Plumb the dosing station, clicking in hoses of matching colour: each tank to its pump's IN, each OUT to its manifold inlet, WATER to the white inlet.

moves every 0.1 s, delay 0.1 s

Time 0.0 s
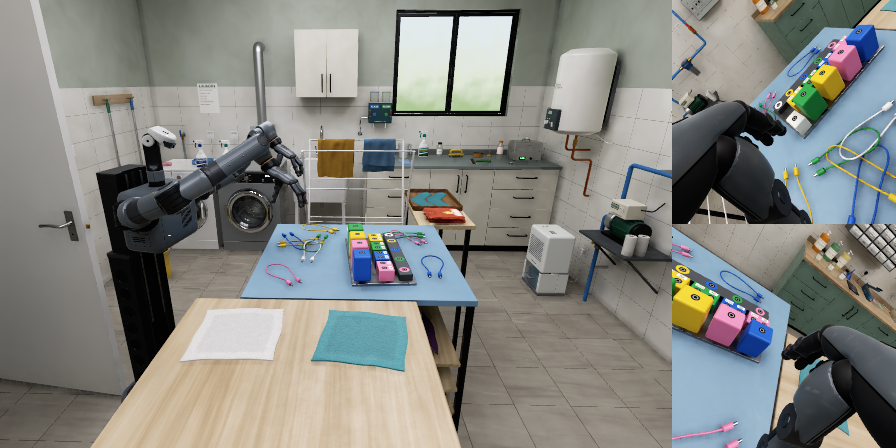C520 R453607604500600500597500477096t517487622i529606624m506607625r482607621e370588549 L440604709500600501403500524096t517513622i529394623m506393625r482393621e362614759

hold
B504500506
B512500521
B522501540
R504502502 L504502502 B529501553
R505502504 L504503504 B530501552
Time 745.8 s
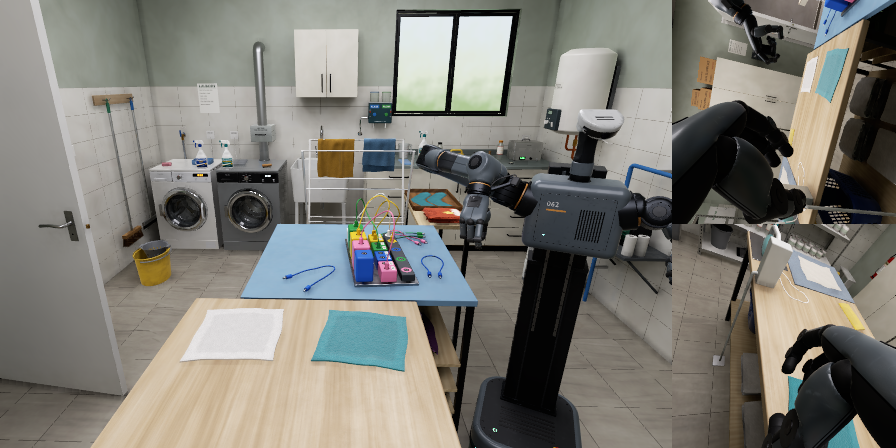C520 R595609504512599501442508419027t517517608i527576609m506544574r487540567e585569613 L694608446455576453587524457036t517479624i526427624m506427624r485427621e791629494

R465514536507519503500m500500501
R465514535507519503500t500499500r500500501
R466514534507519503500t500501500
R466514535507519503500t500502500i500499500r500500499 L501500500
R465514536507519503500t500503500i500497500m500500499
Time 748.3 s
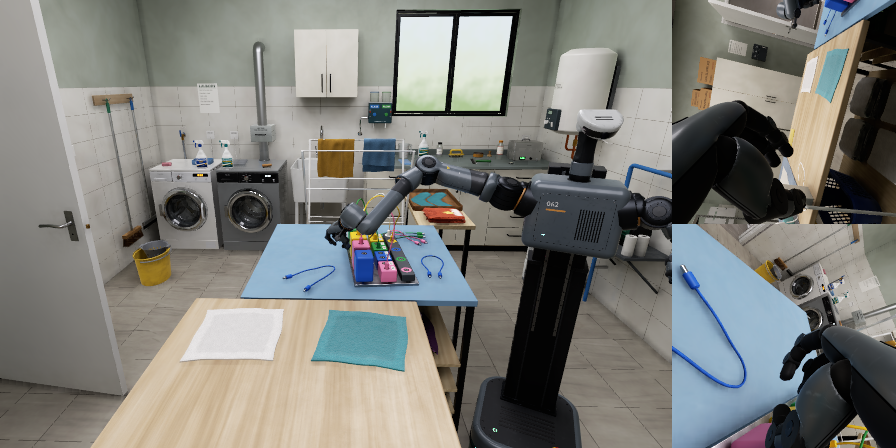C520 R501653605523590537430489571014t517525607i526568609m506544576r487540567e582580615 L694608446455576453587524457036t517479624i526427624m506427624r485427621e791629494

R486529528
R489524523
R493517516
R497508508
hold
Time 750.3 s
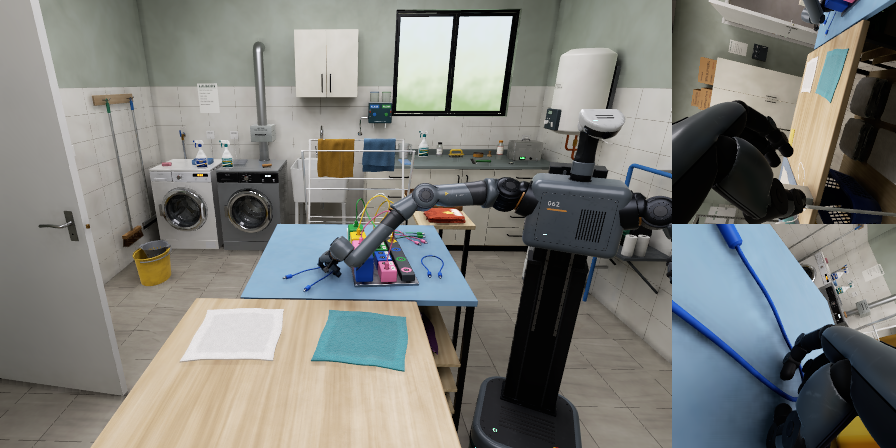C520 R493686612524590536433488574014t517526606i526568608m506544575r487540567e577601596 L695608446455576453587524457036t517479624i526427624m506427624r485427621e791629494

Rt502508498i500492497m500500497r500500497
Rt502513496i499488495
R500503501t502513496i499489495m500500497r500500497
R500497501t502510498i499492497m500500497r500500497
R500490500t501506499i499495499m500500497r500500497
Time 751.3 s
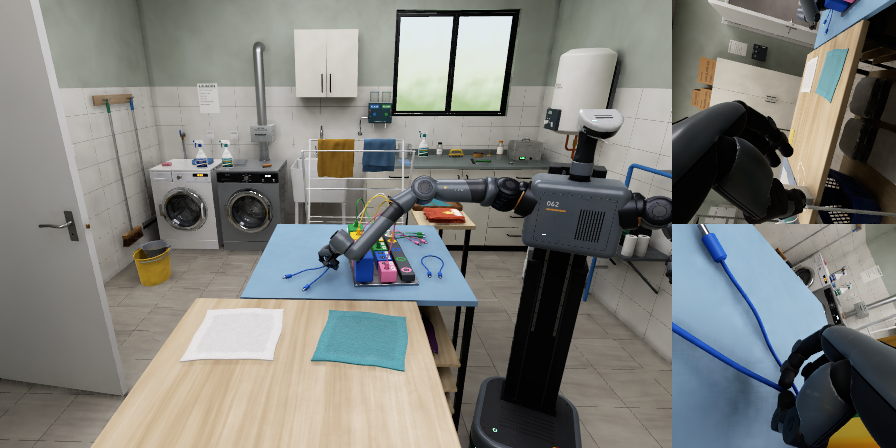C520 R493678612523590536433487573000t518539606i525556607m506544566r487540559e577595600 L694608446455576453587524457036t517479624i526427624m506427624r485427621e791629495

R497464498501500505500i500496499m500501498
R496458497500500506500i500495498r500501499
R496455497500500506500t500505498m500501499
R496456496501500506500t500507497i499494497r500502499
R496459497501499506500t500508496i499492496
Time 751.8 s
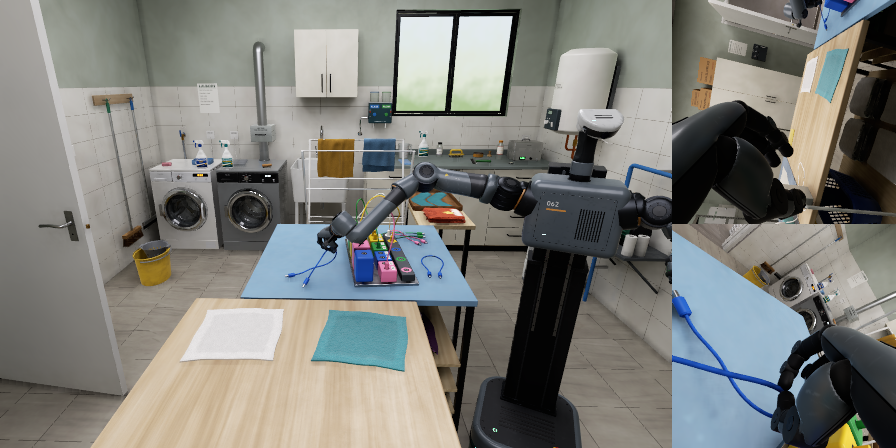C520 R491657610513592537435480573000t518539606i525555608m506545563r487542557e579585608 L695608446455576453587524457036t517479624i526427624m506427624r485427621e791629495

R497468498500499505500t501510495i499491495
R498478500500500503500t501511494i499490494
R499489500t501513494i499488493
Rt501513493
hold
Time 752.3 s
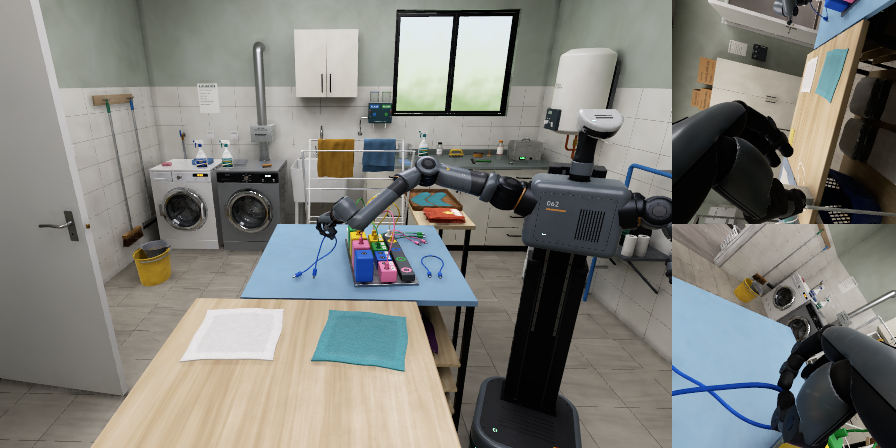C520 R489645609507592537436476573000t518539607i525554608m506545563r486543556e582580613 L694608446455576453587524457036t517479624i526427624m506427624r485427621e791629495

Rt500510495i499491495
Rt500506497i500494497
hold
R500500499t500506497
hold
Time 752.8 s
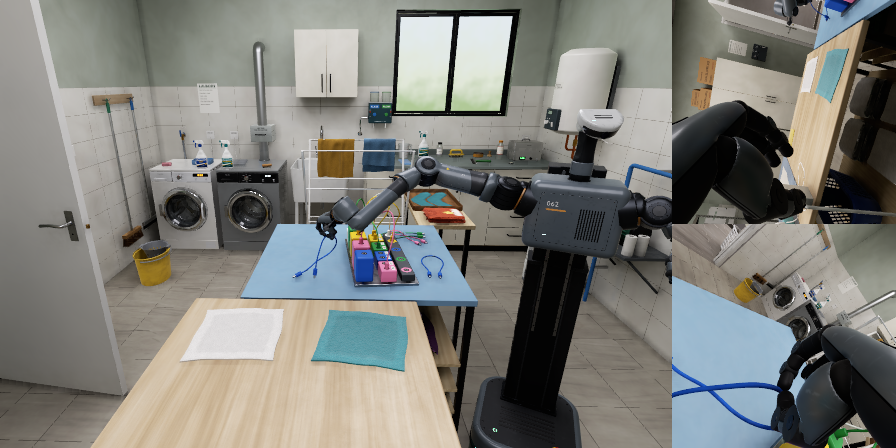C520 R489645609507592538436476573000t518539607i525554608m506545563r486543556e582580613 L694608446455576453587524457036t517479624i526427624m506427624r485427621e791629495

hold
R500499500
hold
hold
hold
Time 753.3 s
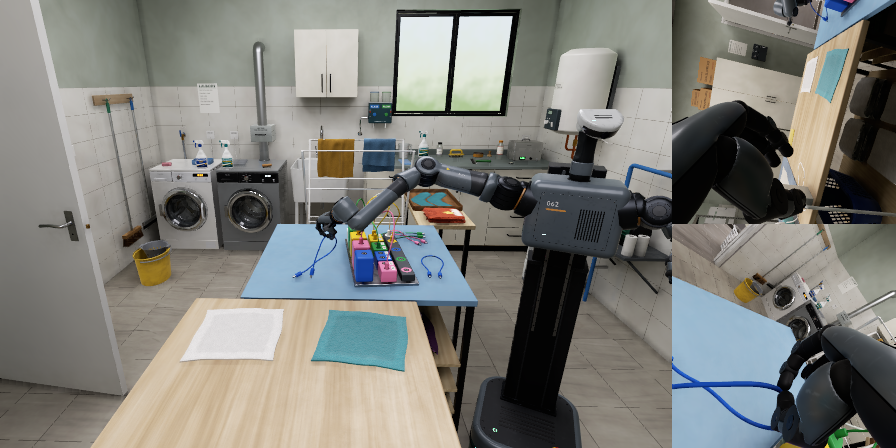C520 R489645609508592538436476573000t518539607i525554608m506545563r486543556e581580613 L694608446455576453587524457036t517479624i526427624m506427624r485427621e791629495

hold
hold
hold
hold
hold
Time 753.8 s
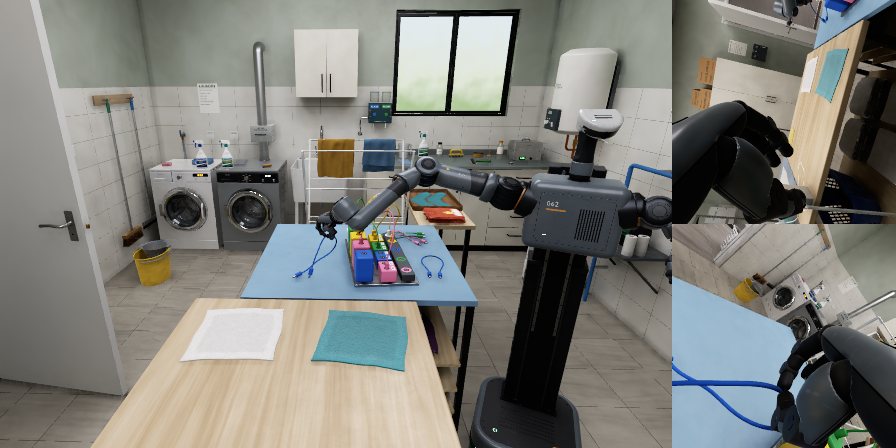C520 R489645609507592538436476573000t518539607i525554608m506545563r486543556e581580613 L694608446455576453587524457036t517479624i526427624m506427624r485427621e791629495

hold
hold
hold
hold
hold
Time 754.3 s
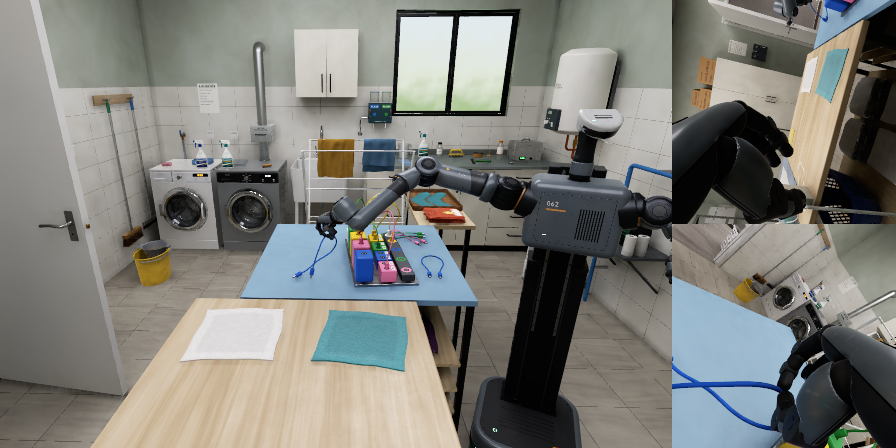C520 R489645609508592538436476573000t518539607i525554608m506545563r486543556e581580613 L694608446455576453587524457036t517479624i526427624m506427624r485427621e791629495

hold
hold
hold
hold
R500498500
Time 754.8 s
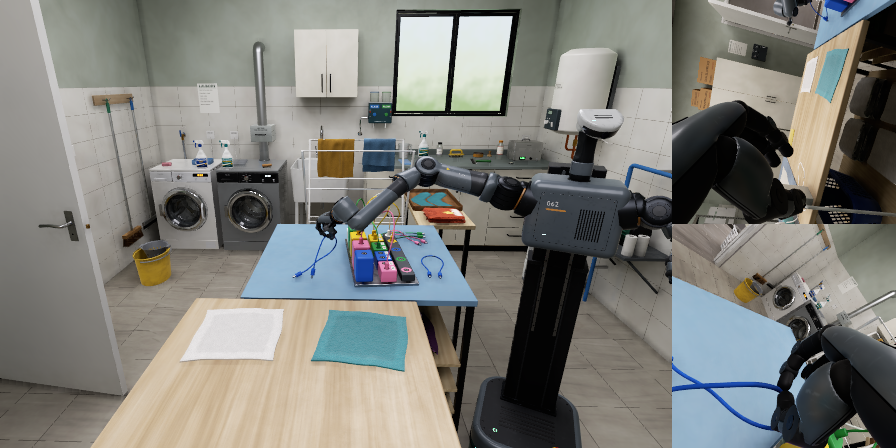C520 R489645609508592538436476573000t518539607i525554608m506545563r486543556e581580613 L694608446455576453587524457036t517479624i526427624m506427624r485427621e791629495

R499496499
R498492499499499501500
R497489498
R496485497499498500500
R495481496498498500500
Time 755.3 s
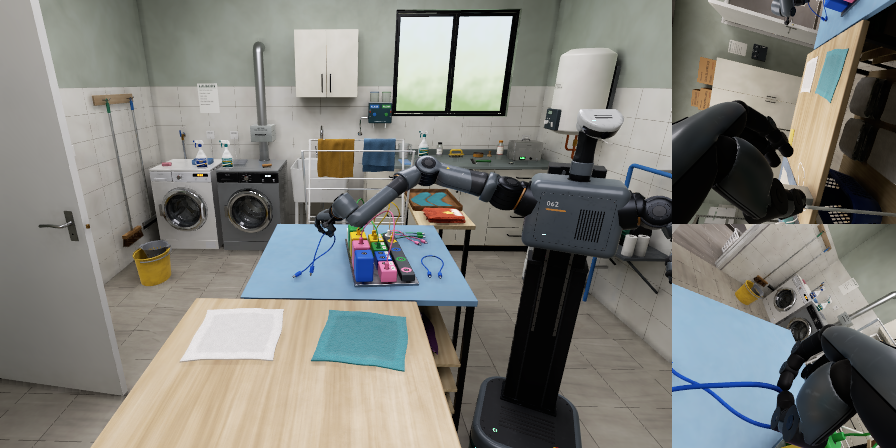C520 R488642608506593537435476572000t518539607i525554608m506545563r486543556e582580613 L694608446455576453587524457036t517479624i526427624m506427624r485427621e791629495

R494477495498497500500
R493474495497497500500
R493471495497497500500
R494468495497496500500
R495465493497496500500
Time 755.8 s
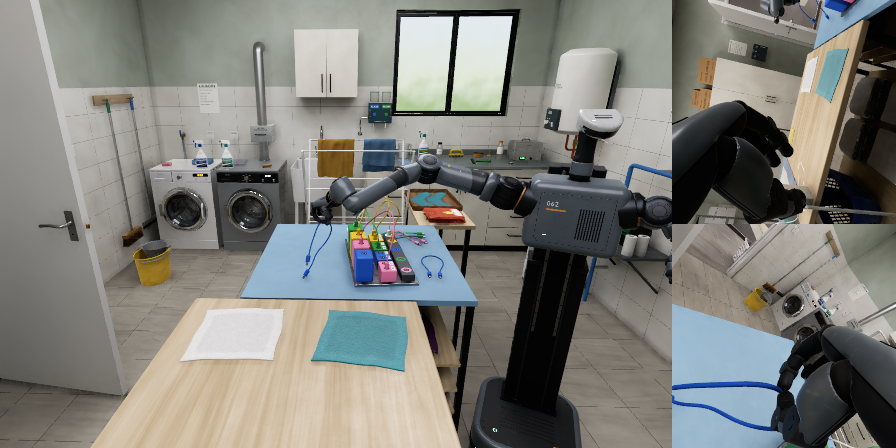C520 R484627605505594532431480569000t518539607i525554608m506545563r486543556e582578613 L694608446455576453587524457036t517479624i526427624m506427624r485427621e791629495

R496464492497496500500
R499466489496496500500
R502468487496496500500t500507496
R506471484497495500500t500509496i499492496
R510475481497496500500t500510495i499491495
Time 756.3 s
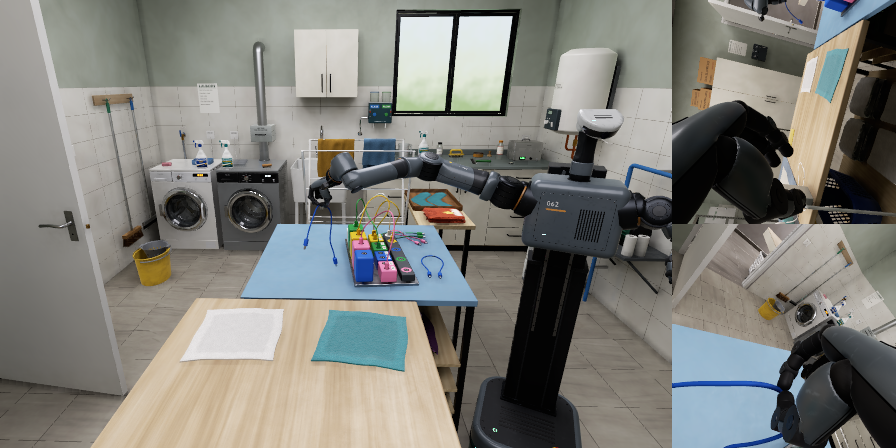C520 R484609599503597526425485565000t518539607i525554608m506545563r486543556e583576613 L694608446455576453587524457036t517479624i526427624m506427624r485427621e791629495

R514479479496496500500t501512494i499489493
R518483477496496500500t501513493i499488492
R523487476497496500500i499489493
R526490475497496500500t500508496i499493496
R529493474496496499500i499492495
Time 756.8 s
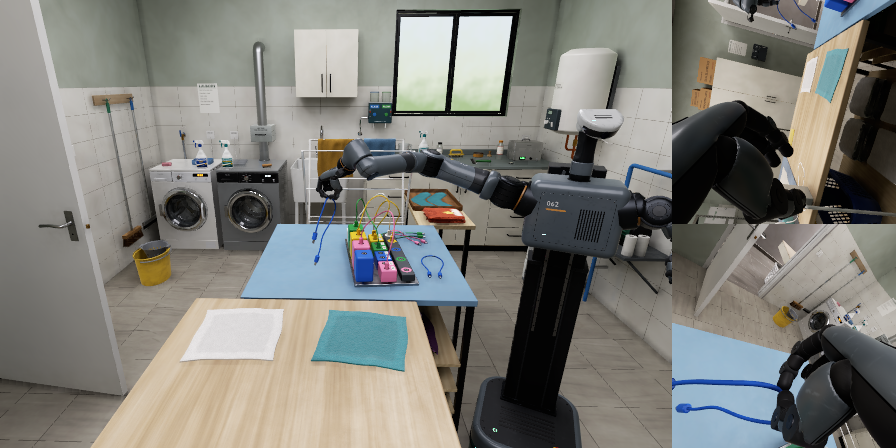C520 R493600587501598520420488559000t518539607i525554609m506545563r486543556e585573617 L694608446455576453587524457036t517479624i526427624m506427624r485427621e791629495

R532496473496496499500t500510494i499490494
R534499473496496499500t501512493i499489493
R536501474496496499500t501513493i499488492
R538503477496496499500t502515492i499486491e506504514
R539504480496496499500e506505513
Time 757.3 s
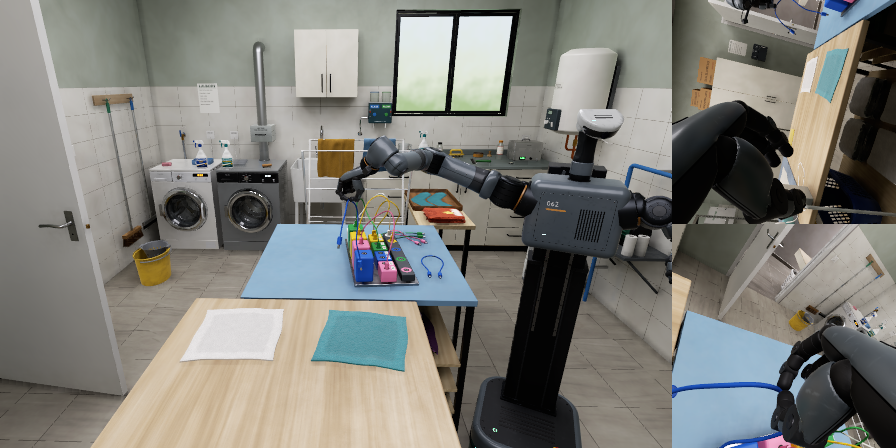C520 R512598572500599513416493554000t518539607i525554609m506545563r486543556e588572624 L694608446455576453587524457036t517479624i526427624m506427624r485427621e791629495

R540505483496496499500e506505513
R541507486496496499500
R540507488496496499500
R538509491497496498500
R535509493497496499500
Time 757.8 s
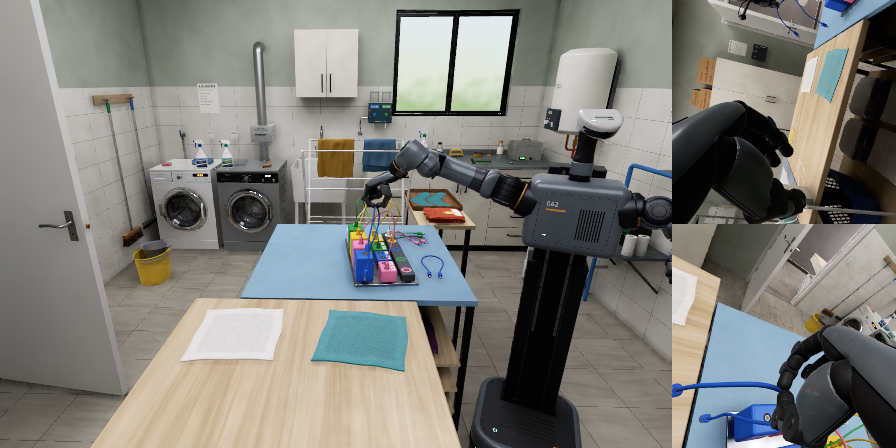C520 R533601565499600506412496547000t519540608i525554609m506545563r486543556e592575632 L694608446455576453587524457036t517479624i526427624m506427624r485427621e791629494

R532510495497497499500
R528509496497497499500
R524508497498497499500
R520508498498498499500t501513493i499487492
R516507499t501511494i499489493e503506506
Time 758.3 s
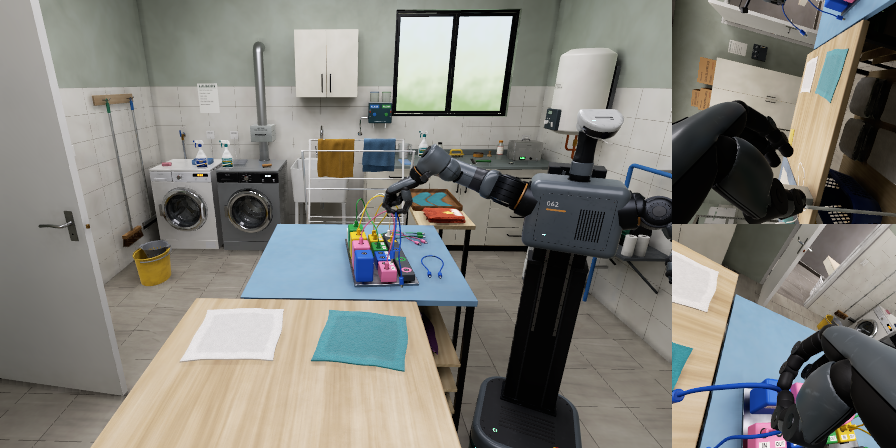C520 R549606562499600502409498542000t519540608i525554609m506545563r486543556e596577638 L694608446455576453587524457036t517479624i526427624m506427624r485427621e791629494

R512506499499499499500t500507496i499493496
R509506500
R506505500
R502503500
R501502500
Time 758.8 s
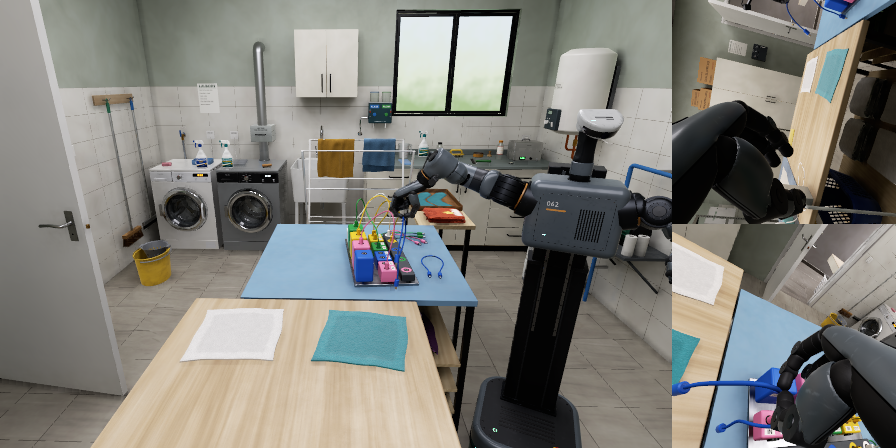C520 R554609562500600500409500541000t518539608i525554609m506545563r486543556e598579640 L694608446455576453587524457036t517479624i526427624m506427624r485427621e791629494

R500501500
hold
hold
hold
hold
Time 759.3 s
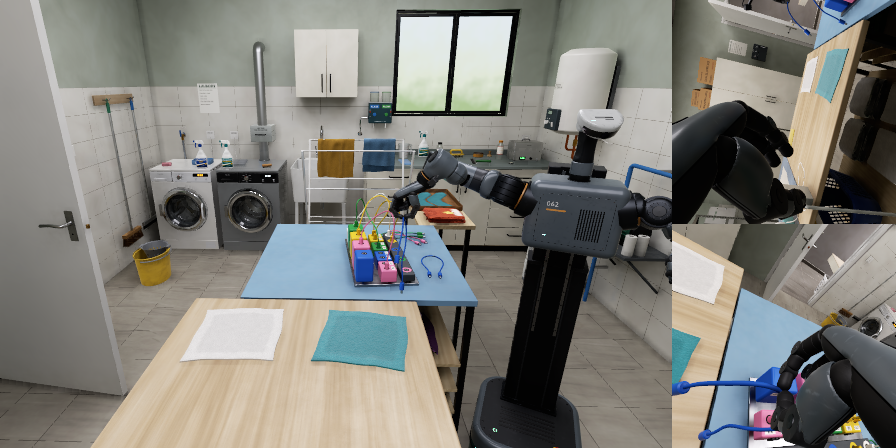C520 R554610562500600500409500541000t518539608i525554609m506545563r486543556e598579640 L694608446455576453587524457036t517479624i526427624m506427624r485427621e791629494

hold
hold
hold
hold
R500500499499499500500
